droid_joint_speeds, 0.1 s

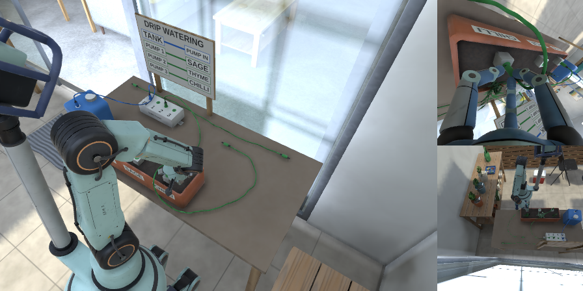R joints 16 -6 139 49 53 -133, 274 65 945, 9 56 -82, 14 81 57, 14, tips 0 -20 147, 8 9 148, -10 9 148. Torso joints 192. Base. Camera -136 -432 1855, 53 35 -77, 55 -83 0

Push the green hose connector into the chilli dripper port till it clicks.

[-0.02, 0.03, 0.02, 0.04, -0.05, -0.05, 1.00, 0.000, 0.000, 0.000, 0.000, 0.000, 0.000, 0.000, 0.000, 0.000, 0.000, 0.000, 0.000, 0.00]
